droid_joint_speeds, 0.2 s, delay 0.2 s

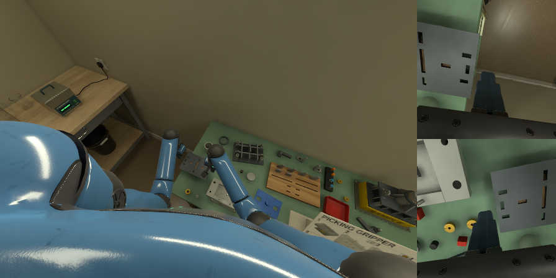R joints -42 10 88 1 -97 51, 394 73 91, 1 3 -100, 16 99 3, 0. L joints 14 0 98 2 -99 -23, 429 293 77, 0 -3 -100, 16 99 -3, 0. Torso joints 841. Base. Camera 97 20 902, 51 14 -85, 27 -96 0

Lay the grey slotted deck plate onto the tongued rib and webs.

[-0.02, 0.04, -0.07, -0.02, 0.00, -0.03, 1.00, 0.01, 0.01, -0.02, 0.00, 0.00, -0.01, 1.00, 0.000, 0.000, 0.000, 0.00]
